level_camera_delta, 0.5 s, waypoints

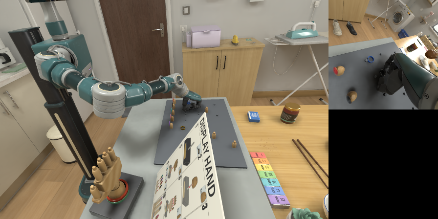R 104 509 742, 1 100 -1, 92 -1 40, 17, tips 17 25 106, 17 70 108, 6 44 74, -10 40 66, -22 39 60. Base. Camera 513, -5 55 83, 100 9 0

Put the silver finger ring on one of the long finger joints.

R500502500500500500492t500505500i500493500m500500499r501500499l500500500 B500500500
